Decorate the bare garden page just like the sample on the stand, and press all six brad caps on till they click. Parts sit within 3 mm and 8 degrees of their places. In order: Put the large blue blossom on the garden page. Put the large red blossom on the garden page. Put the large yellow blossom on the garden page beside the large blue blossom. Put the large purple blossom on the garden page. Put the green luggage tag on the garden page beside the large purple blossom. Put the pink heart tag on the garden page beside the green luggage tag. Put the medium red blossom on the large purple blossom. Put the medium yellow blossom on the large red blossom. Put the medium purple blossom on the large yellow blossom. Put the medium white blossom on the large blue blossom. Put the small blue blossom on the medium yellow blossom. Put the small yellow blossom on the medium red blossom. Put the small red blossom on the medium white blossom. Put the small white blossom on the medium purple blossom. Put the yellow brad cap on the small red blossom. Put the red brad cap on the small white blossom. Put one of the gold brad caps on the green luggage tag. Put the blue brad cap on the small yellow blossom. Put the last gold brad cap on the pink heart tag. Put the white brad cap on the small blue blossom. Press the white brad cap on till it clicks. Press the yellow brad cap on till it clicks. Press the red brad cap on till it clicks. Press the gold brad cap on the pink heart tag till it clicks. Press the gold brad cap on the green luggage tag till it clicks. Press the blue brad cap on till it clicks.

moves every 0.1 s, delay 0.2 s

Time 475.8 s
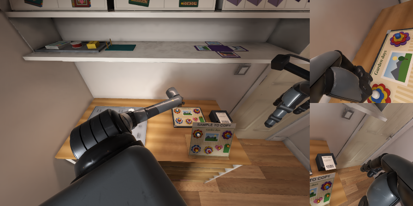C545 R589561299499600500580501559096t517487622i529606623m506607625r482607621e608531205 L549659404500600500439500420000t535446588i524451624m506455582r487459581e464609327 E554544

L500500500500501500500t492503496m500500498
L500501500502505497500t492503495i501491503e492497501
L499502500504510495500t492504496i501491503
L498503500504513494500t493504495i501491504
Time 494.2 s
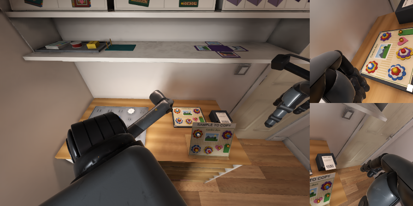C545 R589561299499600500580501559096t517487622i529606623m506607625r482607621e608531205 L523641373502600503439504421000t523456581i524452624m506456575r487460567e446621295 E554544

L495500498499500501500
L500500500
hold
hold
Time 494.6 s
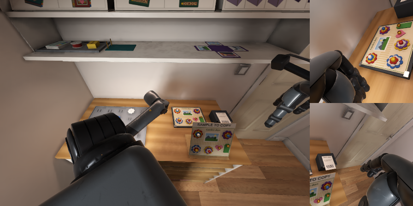C545 R589561299499600500580501559096t517487622i529606623m506607625r482607621e608531205 L517641371501600501439501421000t523456581i524452624m506456575r487460567e440620291 E554544

Lt500500507i501492502m500500504r500500501
Lt498508528i502475505m500497520r500501513
Lt495532541i504456502m500476541r500487540
Lt495550533i504455499m500445543r497456552
Lt496548514i504464495m500447527r495440539
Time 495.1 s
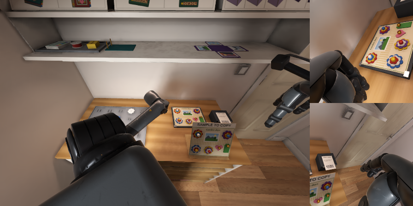C545 R589561299499600500580501559096t517487622i529606623m506607625r482607621e608531205 L516641371500600500439501421000t523456590i524445626m506457582r487461570e440620291 E554544

Lt498527501m500462508r496451514
Lt499512498m500483500r498475501
Lt500505499r499487498
hold
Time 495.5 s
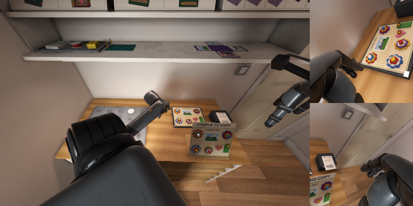C545 R589561299499600500580501559096t517487622i529606623m506607625r482607621e608531205 L516641371500600500439501421092t517508623i529397625m506401625r483406623e440620291 E554544

Lm500498500
Lm500499500
hold
hold
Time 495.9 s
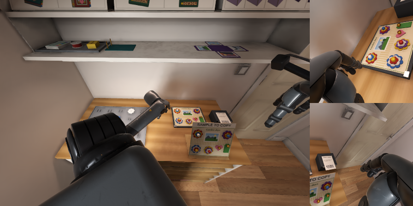C545 R589561299499600500580501559096t517487622i529606623m506607625r482607621e608531205 L516641371500600501439501421096t517513622i529394624m506394625r482393622e440620291 E554544

hold
hold
hold
hold
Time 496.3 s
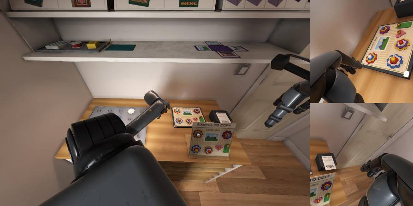C545 R589561299499600500580501559096t517487622i529606623m506607625r482607621e608531205 L516641371500600500439501421096t517513622i529394624m506393625r482393621e440620291 E554544

hold
hold
hold
hold
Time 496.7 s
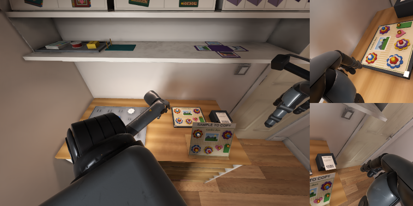C545 R589561299499600500580501559096t517487622i529606623m506607625r482607621e608531205 L516641371500600500439501421096t517513622i529394624m506393625r482393621e440620291 E554544

done
